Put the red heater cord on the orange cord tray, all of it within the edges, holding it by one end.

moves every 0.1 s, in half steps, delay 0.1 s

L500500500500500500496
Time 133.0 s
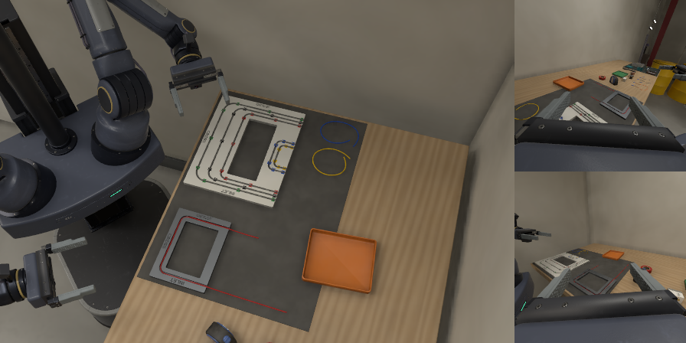C559 R396778362595507532532494405110e313704366 L455775463530515406405497469110e380715532

L505500495505500503500
L514502484514500506488
L525502470524498510500
L535504461532496512492
R498498501 L538508456535494513500
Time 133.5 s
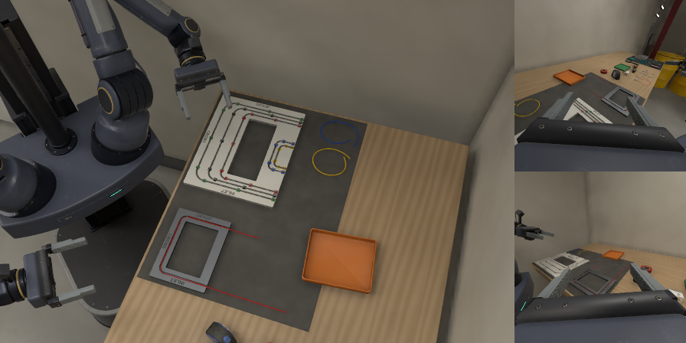C559 R396778362595507532532494405110e313704366 L459776458529528409405495468091e384709528

L536512452535494513492
L534514451532492510500
L536514450531490508493
L533518449531488506500
L535522447530488504492
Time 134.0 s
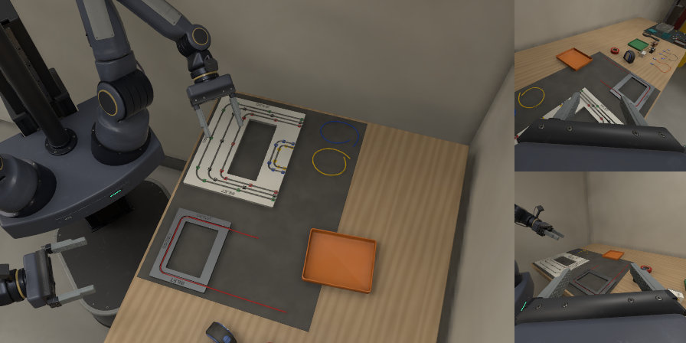C559 R396778362595507532532494405110e313704366 L469780445530558424408497461075e394696513

L532526443528484503500
L531528441525482501492
L529532440520480498500
L526534445515480496492
L519534449511480495500
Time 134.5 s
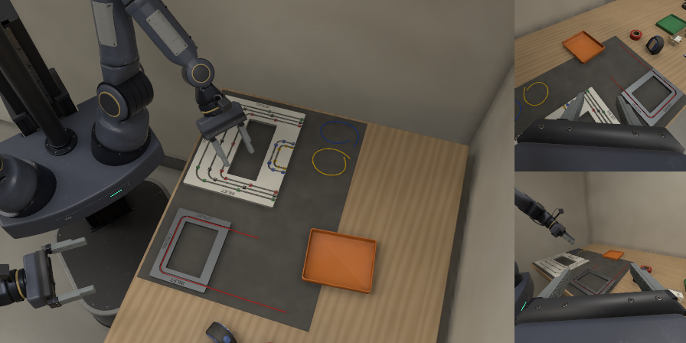C559 R396778361595507532532494405110e313704366 L477788430538574444415505448052e410690500

L515536450509478493492
L512534455504478493500
L508534456502478491492
L507534457498478492500
L505540457496476493495e586526430
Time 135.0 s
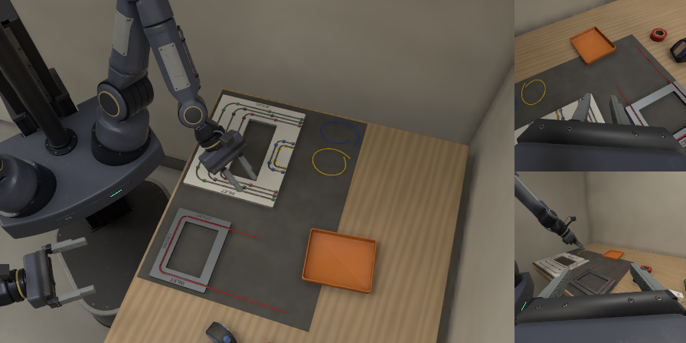C559 R396778361595507532532494405110e313704366 L481798418552574457427513433035e430690486

L505540457492476492500
L501542460490474493500
L499544459487474491500
L497548459485472492500
L495548462483472490500
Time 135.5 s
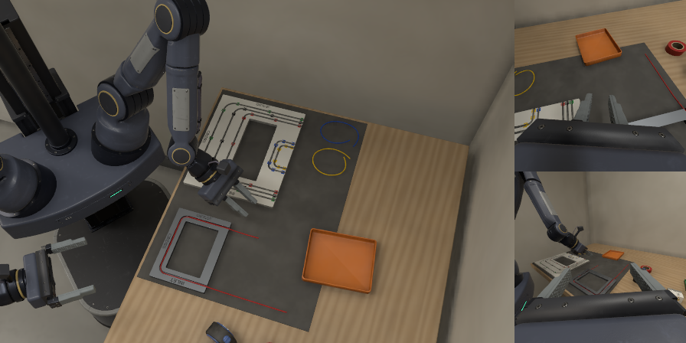C559 R396778361595507532532494405110e313704366 L482809406565567465445511417030e452700466

L494546464483472490500
L493540469483474492500
L495530476484480496500
L497518488491488496500
hold
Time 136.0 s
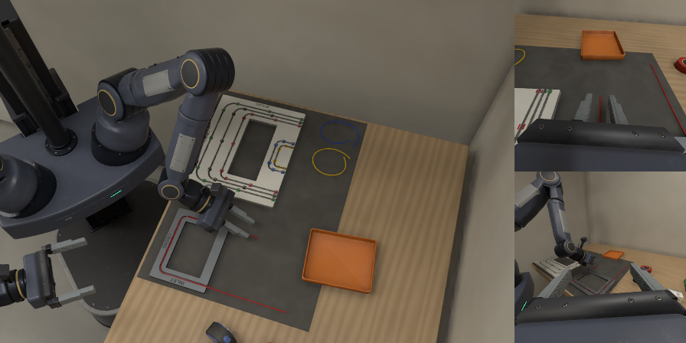C559 R396778361595507532532494405110e313704366 L481820398576558472465500406030e464717443

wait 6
L499498502
hold
hold
hold
L501502502
L499506502
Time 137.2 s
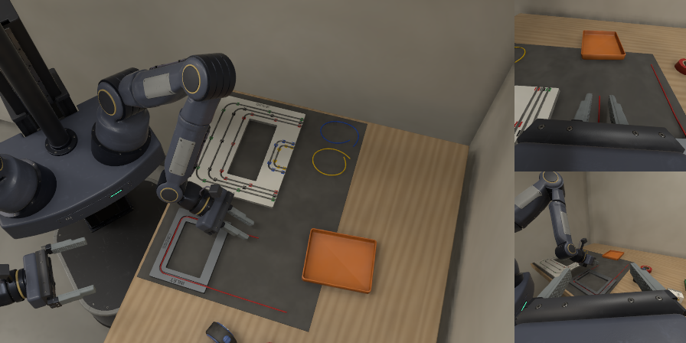C559 R396778361595507532532494405110e313704366 L481820398577558472465500406030e465719441

L499508502
L496508501
L498510501
L499510502498500501500
L499510502
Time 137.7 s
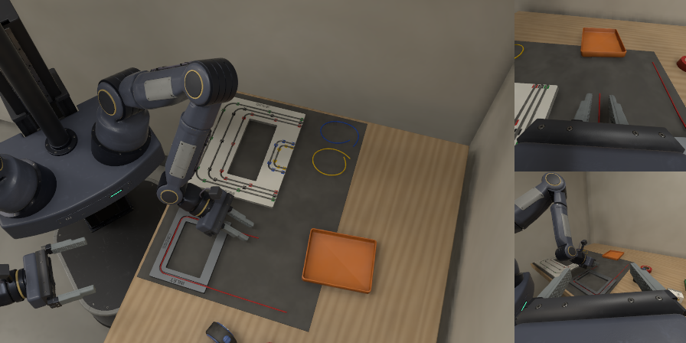C559 R396778361595507532532494405110e313704366 L480823398577558472466500406030e466721439

L497508503
L498510501
L498510501
L500510500
L499508502
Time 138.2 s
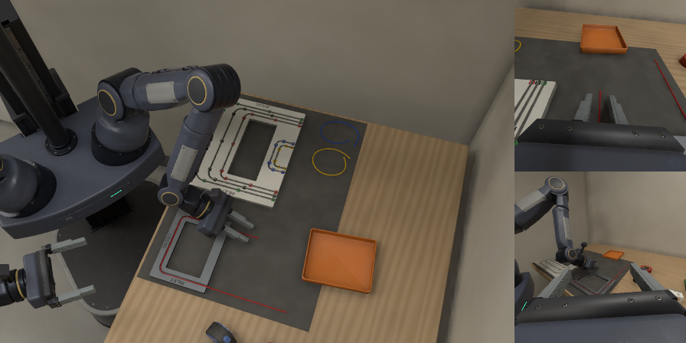C559 R396778361595507532532494405110e313704366 L480826398577558472466500406030e467724438

L499508502
L499498502
hold
hold
hold
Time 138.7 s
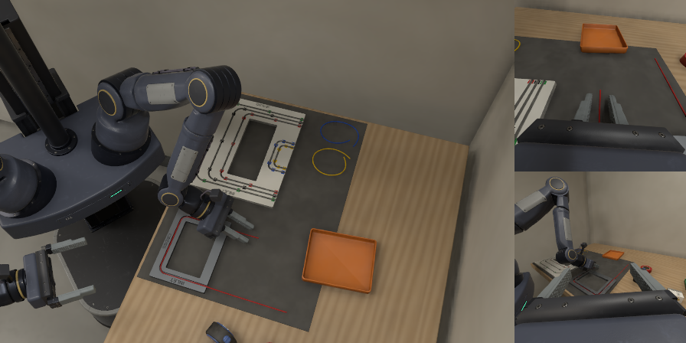C559 R396778361595507532532494405110e313704366 L480826398577558472465500406030e467725437

hold
hold
L501500502500500500470
hold
hold
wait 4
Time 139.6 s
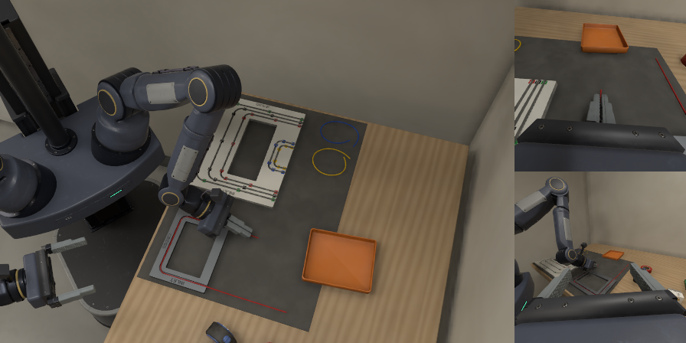C559 R396778362595507532532494406110e313704366 L480826398577558472466500406000e467725437

L498500501
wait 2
R499496502 L498498501
R499488502e500490500 L498488501e500490500
R499472502e501474498 L498472501e500474500
R499456502e502458499 L499456502e500458500
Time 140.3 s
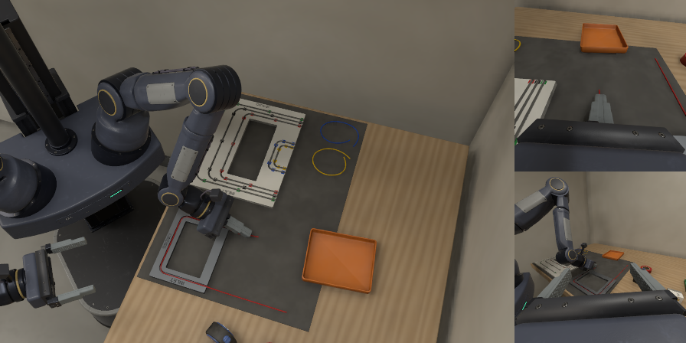C559 R396777361595507532532494405110e313703366 L480826398577558472466500406000e467724437

R499448502e499452504 L499448502e497448503
R501448502e497452505 L501446502e497448505
R499450502e499454502 L500448500e499450504
R498456501e501458498 L500456500e500458500
R498458501e503460495 L500458500e501460498
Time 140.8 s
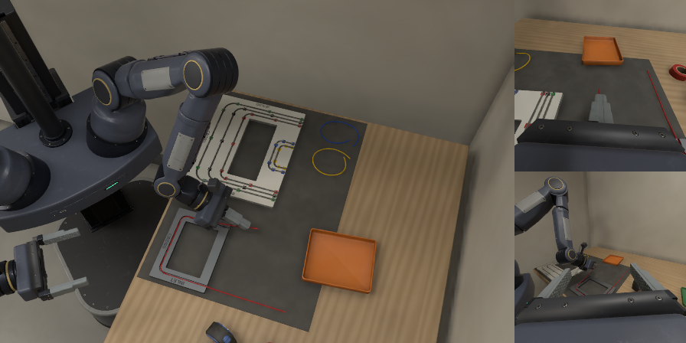C559 R396765362595507532532494405110e312691367 L480813398576558472465500406000e467711438

R501470502e505466488 L499470502e506472490
hold
R499496502
hold
hold
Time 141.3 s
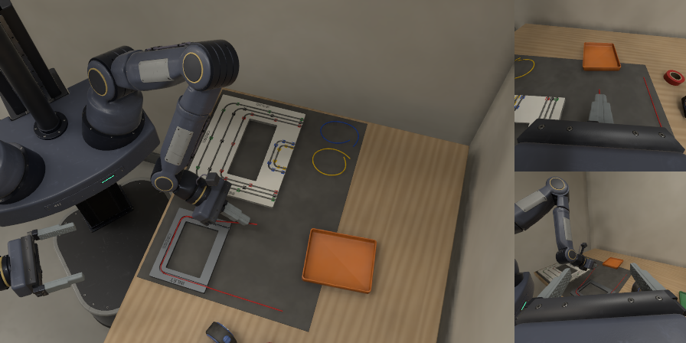C559 R396759361595507532532494405110e313685366 L480807398576558472465500406000e467705437

hold
L500478500
L502454499499502498500
L507426494499504498500
L511412489
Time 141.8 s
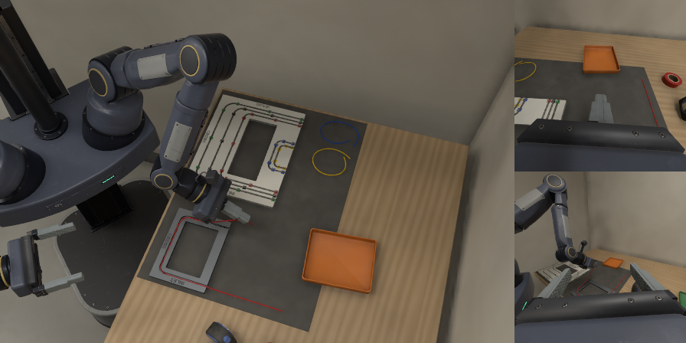C559 R396758361595507532532494405110e313684366 L481803398577557471465500406000e466701440

L515402481499502498500
L520402476499504498500
L525402470
L529402469499502498500
L532402466499502498500
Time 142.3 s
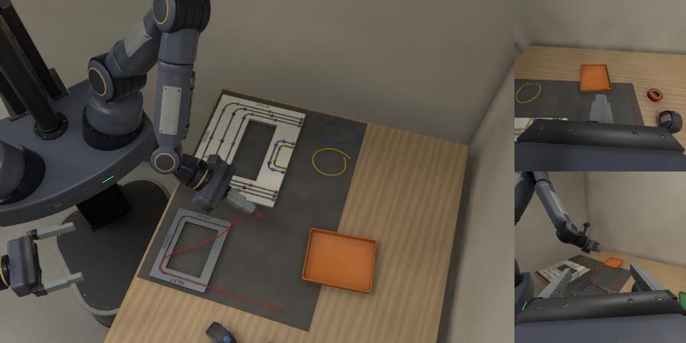C559 R396758362595507532532494406110e313685366 L485779392576557469462500407000e454683456

L533400464499504498500
L531402462
L531402464498502499500
L533402464498502499500
L535402463499504496500
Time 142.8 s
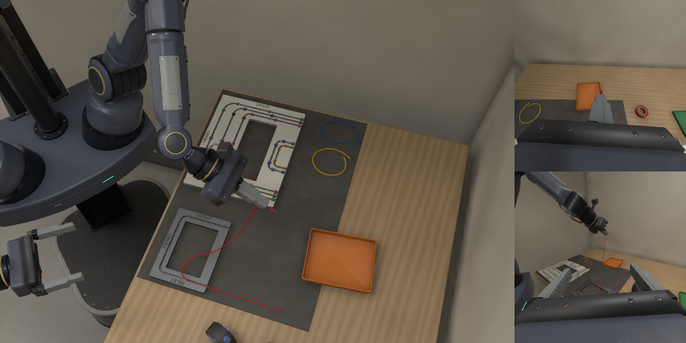C559 R396758362595507532532494405110e313685366 L494753383576556467460500408000e446676467

L533400464498504494500
L532404466
L533402468496502495500
L532404472496502495500
L533404478496502495500
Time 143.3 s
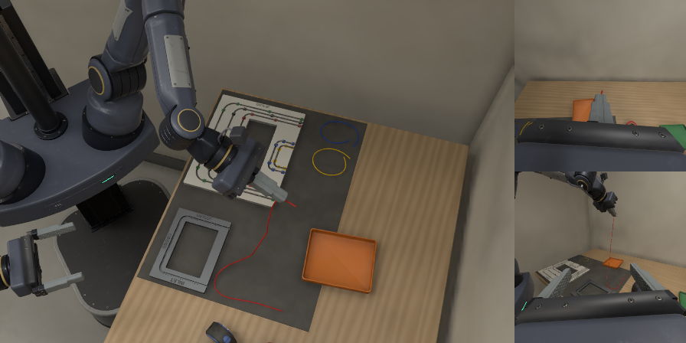C559 R396758362595507532532494405110e313684366 L503728373577553464458500409000e444675468

L535402484496502493500
L540402495498502492500
L547400505498502492500
L554402516496502493500
L558402521495502491500
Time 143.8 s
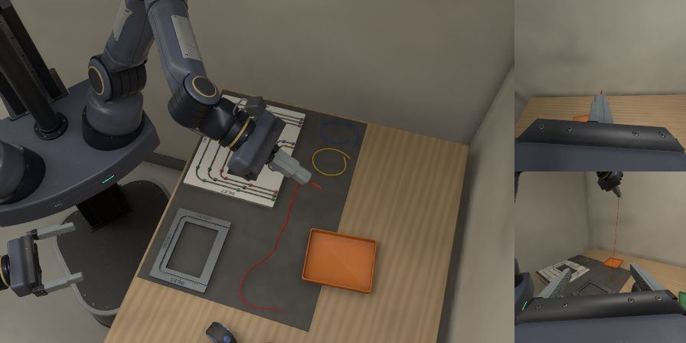C559 R396758362595507532532494405110e313684366 L514703370579548462456501410000e444676467

L561406524495500491500
L560408523495500491500
L553414518495502491500
L544420515495502491500
L535426513495500491500
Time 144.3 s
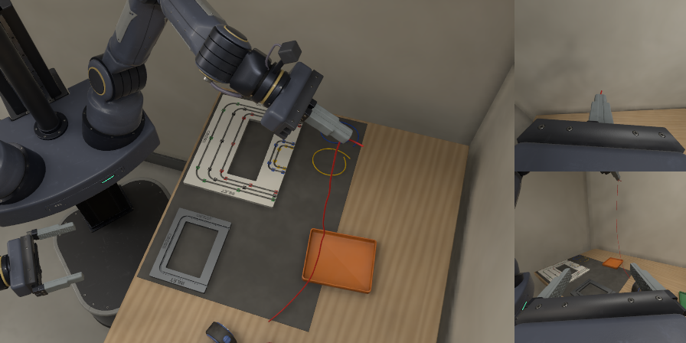C559 R396758362595507532532494405110e313684366 L529679374582541459455500411000e447677466

L524432510496500493500
L517438510496500495500
L514444513496502493500
L511450518
L511456524496500495500
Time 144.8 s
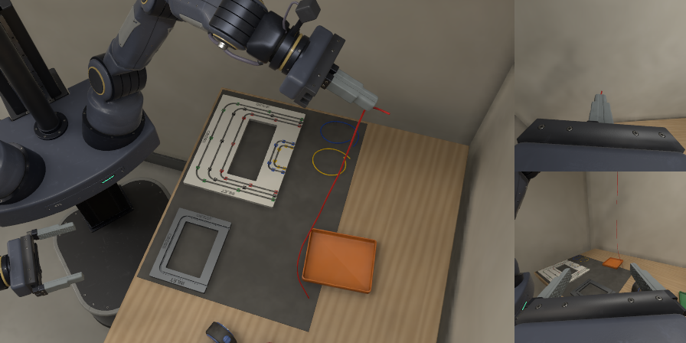C559 R396758361595507532532494405110e313684366 L536662377584535457455500411000e450680460

L507464525496500495500
L507472525
L505478524499500496500
L502484520
L500490515
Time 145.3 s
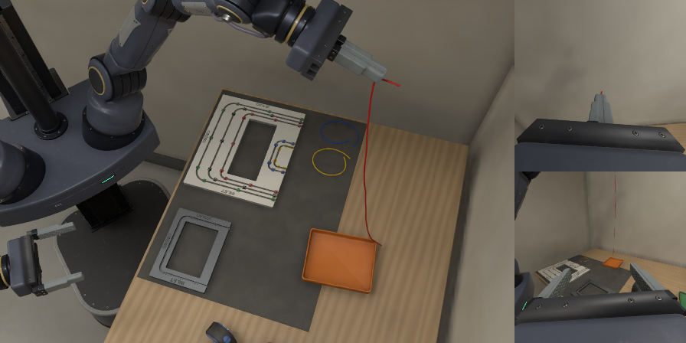C559 R396758362595507532532494405110e313684366 L539654383585531457454500411000e450680460

hold
hold
hold
hold
L497498503
